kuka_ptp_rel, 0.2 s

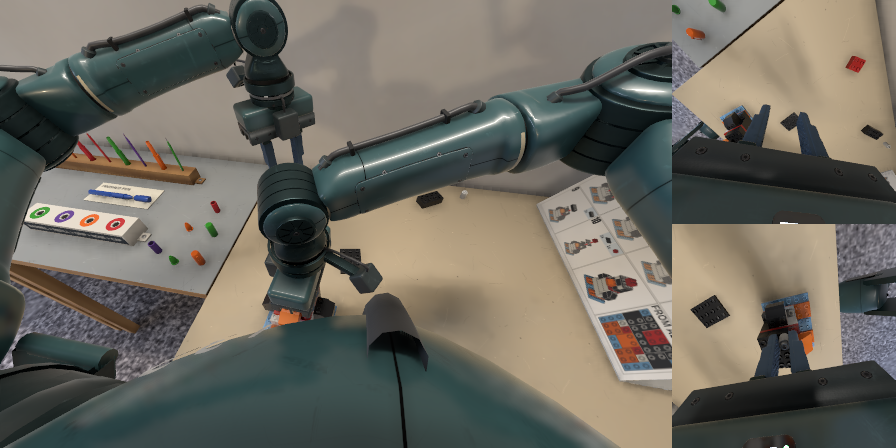R joints 99 -3 -100 111 95 -77 -154, 261 83 117, 0 0 -100, -100 5 0, 15. L joints 90 40 -77 100 93 -103 105, 462 168 211, -1 -2 -100, 71 -70 1, 39. Torso joints 330. Base. Head 10 50. Camera 105 13 494, 63 11 -76, 17 -99 0

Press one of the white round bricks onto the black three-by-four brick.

R: PTP_REL {A1 0.14, A2 0.04, A3 0.21, A4 0.26, A5 0.12, A6 -0.10, A7 0.18}
R: GRIP(24.5)
L: PTP_REL {A1 0.02, A2 0.01, A3 0.00, A4 0.08, A5 0.01, A6 -0.01, A7 0.07}
